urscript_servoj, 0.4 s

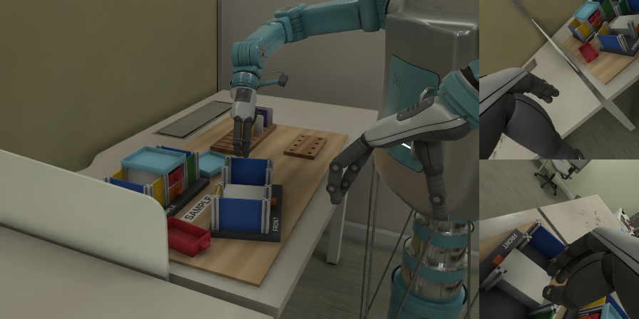R joints 80 51 -90 112 84 -42 -16, 446 -112 896, 4 5 -100, 29 96 6, 13, tips 15 33 124, 24 61 126, 6 61 125. L joints 52 119 -52 139 106 -36 -8, 329 362 1021, 0 0 -100, -87 50 0, 96, tips 15 12 123, 21 -106 124, 4 -106 125. Torso joints 294. Base. Camera 561 808 1278, -11 -91 -40, -99 11 2
servoj([1.4018, 0.8915, -1.5626, 1.9604, 1.4686, -0.7376, -0.2812]) # right
rq_move(220) # right
set_thumb([0.015, 0.033, 0.124]) # right
set_index([0.024, 0.061, 0.126]) # right
set_middle([0.006, 0.061, 0.125]) # right
servoj([0.9052, 2.0782, -0.9063, 2.4210, 1.8549, -0.6217, -0.1429]) # left
rq_move(0) # left
set_thumb([0.015, 0.012, 0.123]) # left
set_index([0.021, -0.106, 0.124]) # left
set_middle([0.004, -0.106, 0.125]) # left
set_torso([0.294])
set_base([0.000, 0.000, 0.0000])

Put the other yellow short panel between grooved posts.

servoj([1.3867, 1.1800, -1.5518, 2.0006, 1.7004, -0.7341, -0.5807]) # right
set_middle([0.006, 0.060, 0.125]) # right
servoj([0.9045, 2.0784, -0.9046, 2.4214, 1.8537, -0.6227, -0.1412]) # left
